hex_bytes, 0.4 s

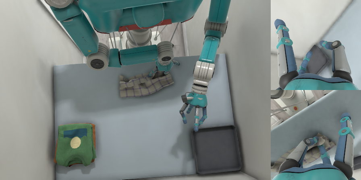R 149 1116 252, 10 98 -16, 37 -18 -91, 0, tips 0 2 122, 81 0 119, 0 8 126, -84 0 118. L 229 901 -14, -17 35 -92, -98 1 18, 34, tips 0 24 123, 90 0 114, 0 -24 123, -96 0 108. Base. Camera 1932, 0 99 13, 100 0 0

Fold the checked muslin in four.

7F68127B37C48047FFFFF8008008007B8800828800800800800800800800800800800800800BB9800800800800800800800800800800800800800800800
